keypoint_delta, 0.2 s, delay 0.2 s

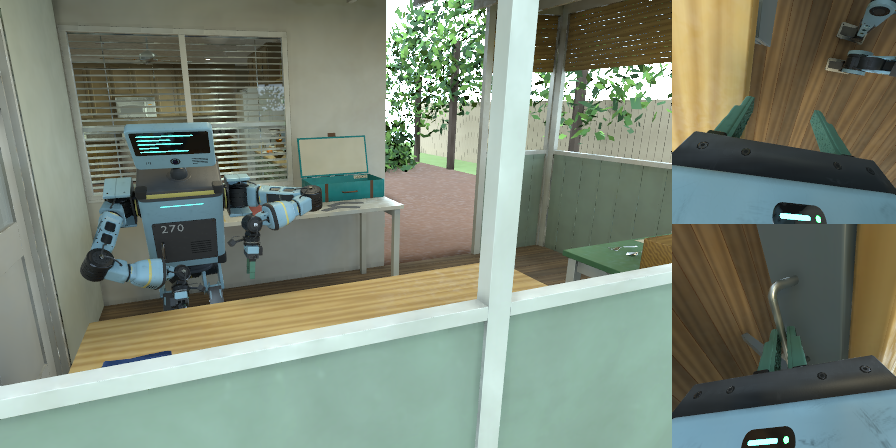R -616 836 1586, 21 79 -57, 26 -61 -75, 10. L -367 674 1716, -7 99 -14, -32 11 94, 80. Base. Camera 1547, 0 26 96, 100 2 0

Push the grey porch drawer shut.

R502500494503494493497506507 L500500500 B500500500
